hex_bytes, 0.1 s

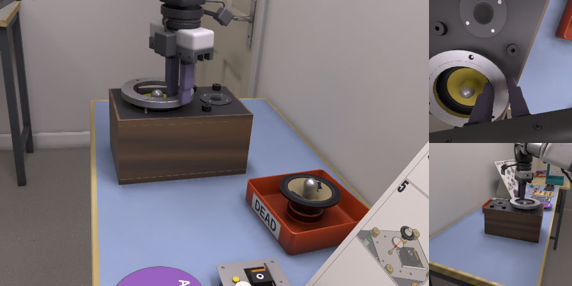R -41 274 742, 1 100 0, 72 0 -69, 22. Base. Camera 433, 4 44 90, 100 -8 0

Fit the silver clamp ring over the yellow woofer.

7FF801827800800800E1F800800800
